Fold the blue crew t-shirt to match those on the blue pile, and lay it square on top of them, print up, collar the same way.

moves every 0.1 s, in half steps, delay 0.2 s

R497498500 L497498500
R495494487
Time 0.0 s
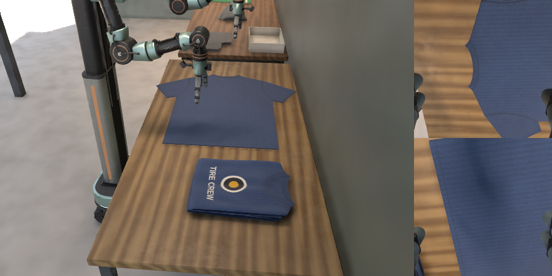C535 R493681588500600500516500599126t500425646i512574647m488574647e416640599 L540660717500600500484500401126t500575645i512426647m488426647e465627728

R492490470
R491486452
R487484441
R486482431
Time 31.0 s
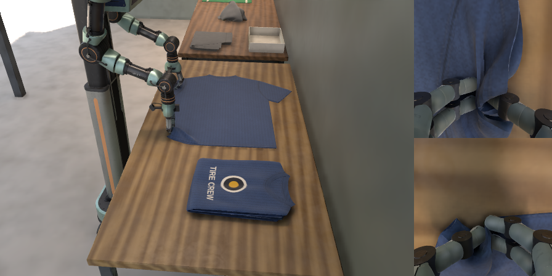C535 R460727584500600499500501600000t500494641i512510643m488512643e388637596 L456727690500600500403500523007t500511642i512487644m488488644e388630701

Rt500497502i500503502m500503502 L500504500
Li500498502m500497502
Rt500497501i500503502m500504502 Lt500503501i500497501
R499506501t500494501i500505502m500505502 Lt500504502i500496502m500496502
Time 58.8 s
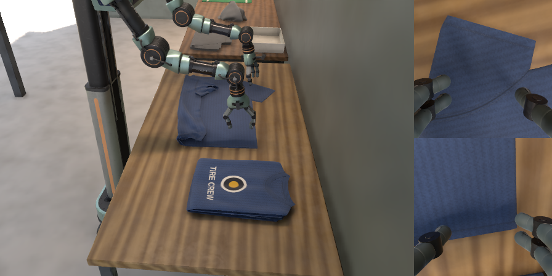C535 R536709568515599499598485486071t500456646i512543646m488544647e450633578 L561709677521598498463506407071t500545645i512456647m488457647e472631690

R506500500507532496500 L513498498501506493500
R507498501507532496500 L511498500503506494500
R507498501507532496500 L513498498501506496500
R507498501507532496500 L511498497501504496500
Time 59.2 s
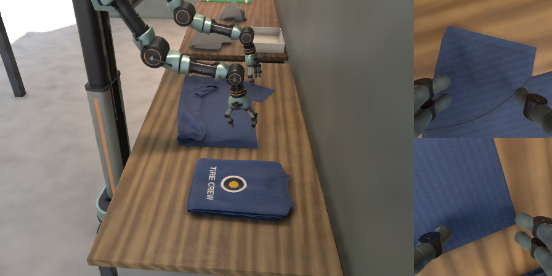C535 R538709567517599500592484463071t500456646i512543646m488544647e451632577 L564709677525597498460509409071t500545645i512456647m488457647e473630690

R506500500507532496500 L510498498501504496500
R506498500507532496500 L511498497500506494500
R506500500508532497500 L511498497500506494500
R506500500508532497500 L510500498501504496500
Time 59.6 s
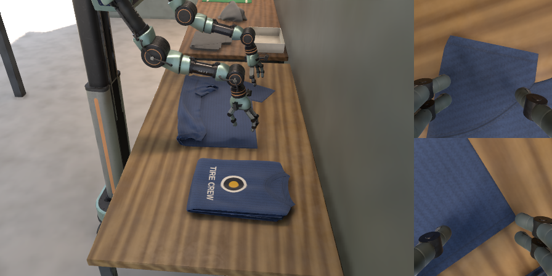C535 R540710568520598501580484442071t500456646i512543646m488544647e451632577 L567709676528596498457511410071t500545645i512456647m488457647e475629689

R506500500507532496500 L510500498501504496500
R506498500507532496500 L513498498503506494500
R506498500507532496500 L510498498503506494500
R507498501507532496500 L510498498500504494500
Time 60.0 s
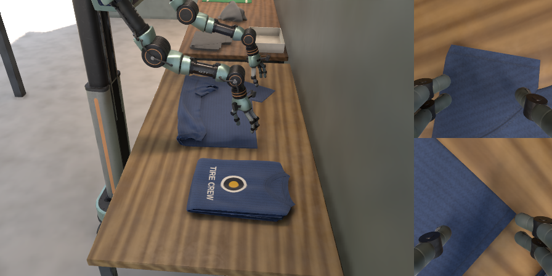C535 R541710568523597501564486425071t500456646i512543646m488544647e451632576 L570710676531595498454513412071t500545645i512456647m488457647e477628689

R507500501506532497500 L510500498500504494500
R504500501506530497500 L511500500501506496500
R504502501507532496500 L510500498501506496500
R504502501507532496500 L511500497501504496500
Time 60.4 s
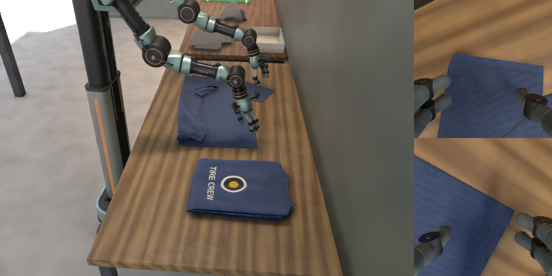C535 R543710568525597501545489411071t500456646i512543646m488544647e452632577 L573710675534594498452516414071t500545645i512456647m488457647e478626688

R506500500507532496500 L508500497501504496500
R507500501507532496500 L508498497500506494500
R504502501507532496500 L507500498500506494500
R506500503507532496500 L508500500503504494500
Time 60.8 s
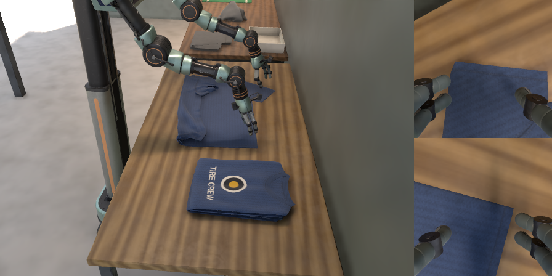C535 R545711568528596499523493403071t500456646i512543646m488544647e452631577 L575711675537593497449518416071t500545645i512456647m488457647e481624688

R504500501507532496500 L510500498503504494500
R506500500507530496500 L508500497501504496500
R503500500504520498500 L504498498500504497500
hold
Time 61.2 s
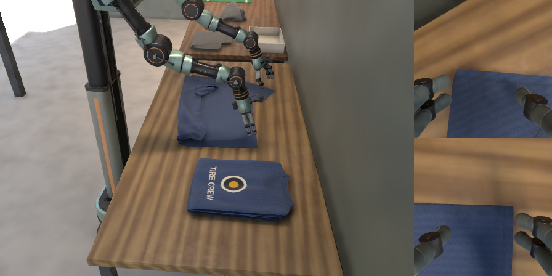C535 R547712568531595497497498400071t500456646i512543646m488544647e453631578 L578712674541591497447521418071t500545645i512456647m488457647e484622687

L496496502
hold
hold
hold
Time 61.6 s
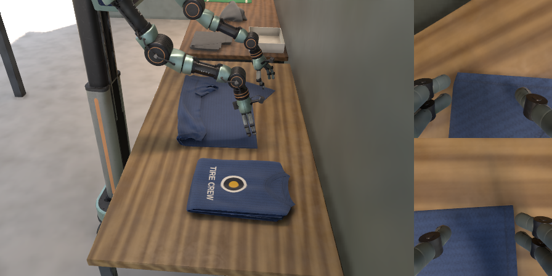C535 R547712568530595497494499400071t500456646i512543646m488544647e454631578 L579712674541591496446521418071t500545645i512456647m488457647e484621687

hold
L496494502
hold
hold
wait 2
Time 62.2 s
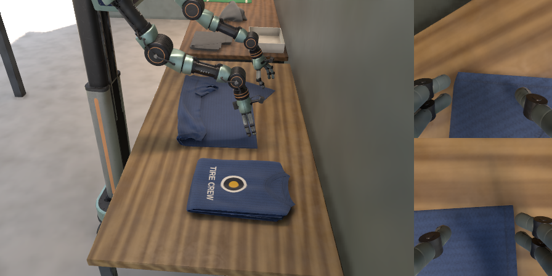C535 R547712568530595497494499400071t500456646i512543646m488544647e454631578 L579711675541591496446521418071t500545645i512456647m488457647e484622688

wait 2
R497496500e500508500 Le500508500
Re497514500 Le494518500
Re497518500 Le492522500
Re499518501 L497494500e493522502
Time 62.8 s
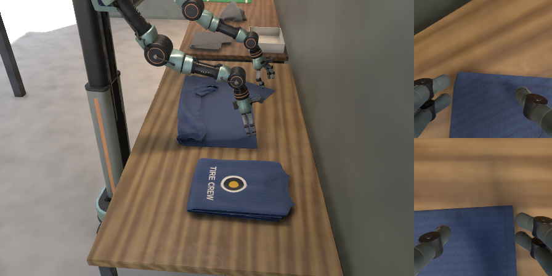C535 R547712568530595497494499400071t500456646i512543646m488544647e454631578 L579711675541591496446521418071t500545645i512456647m488457647e483623688

Re497522500 Le493526502
Re497526500 Le492530500
Re497528500 L497496500e492534500
Re499532501 Le493536502
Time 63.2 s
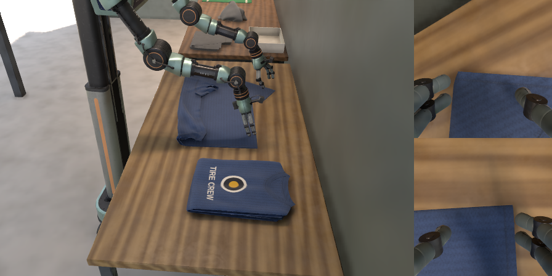C535 R547712568530595497494499400071t500456646i512543646m488544647e452636578 L578711675541591496446521418071t500545645i512456647m488457647e481629688

Re499534501 Le493538502
R497496500e499536501 Le494540500
Re499538501 Le494542500
Re499542501 Le496544502
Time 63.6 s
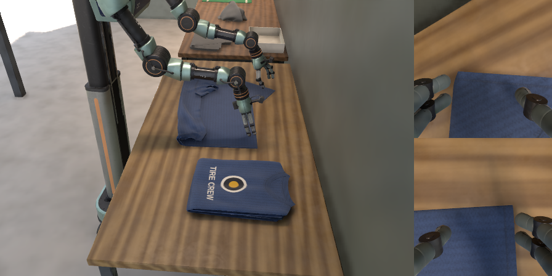C535 R547712568530595497494499400071t500456646i512543646m488544647e451643579 L578711675541591496446521418071t500545645i512456647m488457647e478637689

Re501542501 Le497544500
Re504542501 Le500544500
Re504542501 Le500544500
Re504542501 Le501544499
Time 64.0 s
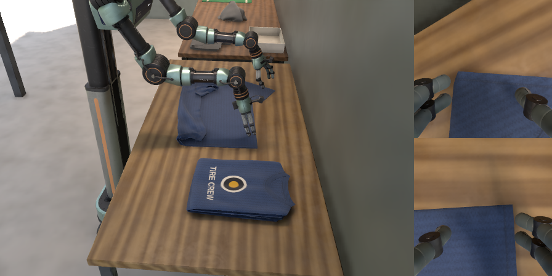C535 R547711568530595497494499400071t500456646i512543646m488544647e450654580 L578711675541591496446521418071t500545645i512456647m488457647e476649689

Re506540500 Le503542500
Re507540501 Le504542498
Re508540500 Le506540500
Re508538500 Le507538498
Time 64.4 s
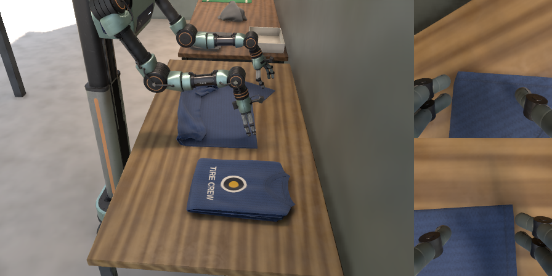C535 R547711568531595497494499400071t500456646i512543646m488544647e450661580 L578711675541591496446521418071t500545645i512456647m488457647e475656689

Re510538498 Le507538498
Re511538500 Le510538498
Re511538500 Le510538498
Re513536498 Le511536497
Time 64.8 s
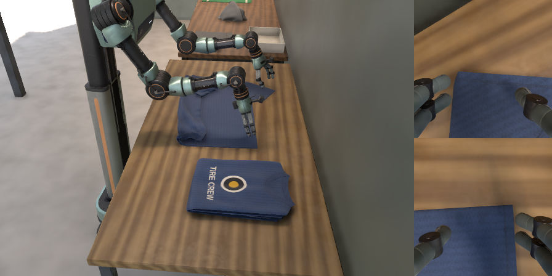C535 R547711568531595497494499400071t500456646i512543646m488544647e451669580 L578711675541591496446521418071t500545645i512456647m488457647e476665689

Re513536498 Le511536497
Re514534500 Le513534498
Re514534500 Le513534498
Re516534498 Le514532497
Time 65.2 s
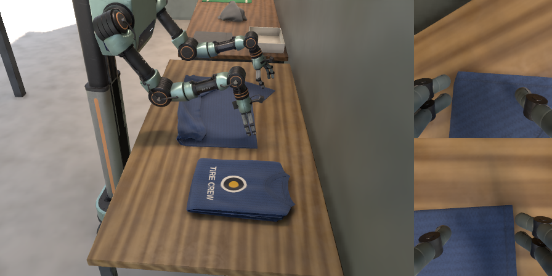C535 R547711568531595497494499400071t500456646i512543646m488544647e453677581 L578711675541591496446521418071t500545645i512456647m488457647e477674689

Re516534498 Le514534497
Re516532498 Le514532497
Re516530498 Le514530497
Re514526497 Le513524498
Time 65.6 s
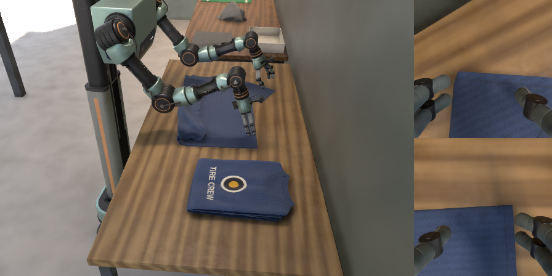C535 R547711568531595497494499400071t500456646i512543646m488544647e456685581 L578711675541591496446521418071t500545645i512456647m488457647e479681689

R497500500e513520498 L497500500e511520497
Re510516498 Le510514498
Re510514498 Le510512498
Re508512497 Le508510497
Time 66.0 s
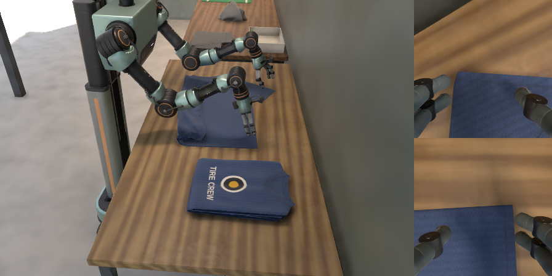C535 R547712568530595497494499400071t500456646i512543646m488544647e459691581 L578711675541591496446521418071t500545645i512456647m488457647e481688688

hold
Re506506497 Le507506498
hold
hold
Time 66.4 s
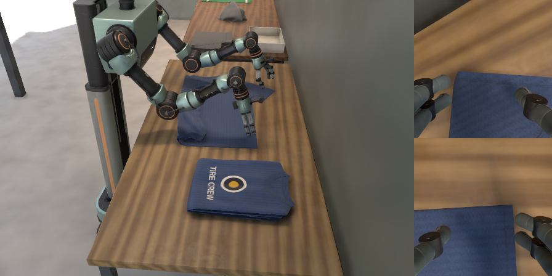C535 R547711568530595497494499400071t500456646i512543646m488544647e460693581 L578711675541591496446521418071t500545645i512456647m488457647e482690688

R500498500
hold
hold
R501506501502500504500 L501506499502500507500
R504512504502500510500 L504512496502500516500
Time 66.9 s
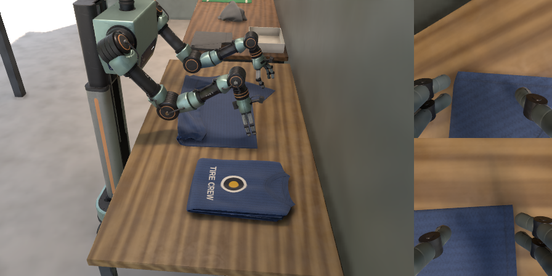C535 R547712568530595497494499400071t500456646i512543646m488544647e460694581 L578711675541591496446521418071t500545645i512456647m488457647e482690688

R506514503502500513500 L504516493502500518500
R504516504502500513500 L504516493500498517500
R504514504500500511500 L503516494500498517500
R504514504500500511500 L501512496502500518500
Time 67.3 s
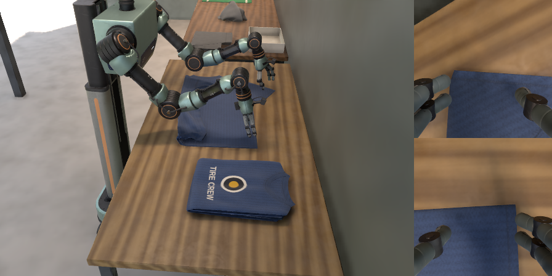C535 R548714569525597498494499400071t500456646i512543646m488544647e462692580 L579713674533594497444517419071t500545645i512456647m488457647e486687687

R503514503502500513500 L501514496502500518500
R503514503502500513500 L501514496502500516500
R504514501502500513500 L501516496502500516500
R501514501503500511500 L501514499502500518500
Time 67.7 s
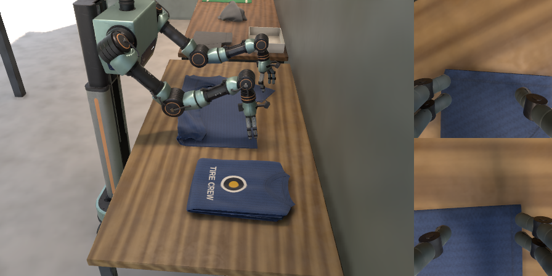C535 R549717569516599498494499400071t500456646i512543646m488544647e466689580 L580717673520598498443510418071t500545645i512456647m488457647e492681686

R500514500502500510500 L501514499502498518500
R500514500500500511500 L500512500502498516500
R500514500502500510500 L497514500500500511500
R499514501502500507500 L496514502502500507500
